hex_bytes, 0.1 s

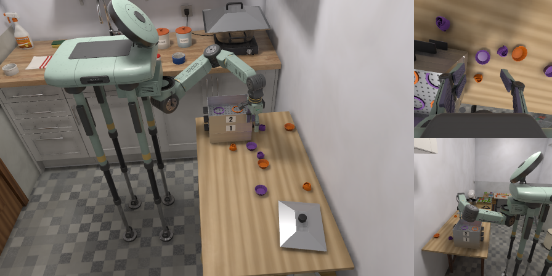R 192 1024 1252, 0 100 0, 23 0 -97, 72. Base. Camera 1311, -3 66 75, 100 4 0

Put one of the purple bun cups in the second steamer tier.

7F77FE8FB800800800659800800800
